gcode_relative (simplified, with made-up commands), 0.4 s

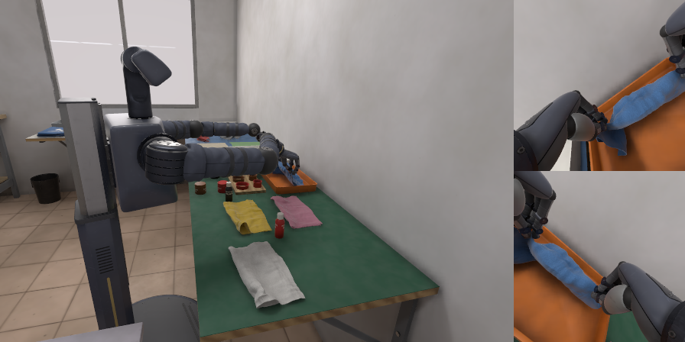R 722 53 90, 22 -1 -98, 97 -13 22, 0, tips 12 45 122, 21 45 124, 2 52 126, -12 47 122, -28 49 109. L 779 229 96, 21 -10 -97, -92 31 -23, 0, tips 15 -42 125, 22 -52 126, 3 -49 126, -13 -47 122, -28 -49 109. Base. Camera -88 -931 522, 50 80 -33, 85 -52 3

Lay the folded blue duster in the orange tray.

T1 G91 G1 X-20.0 Y5.0 Z-20.7 A0.9 B3.4 C-0.9 S0.1
T2 G91 G1 X-21.2 Y6.4 Z-23.4 A0.9 B3.3 C-0.7 S0.0
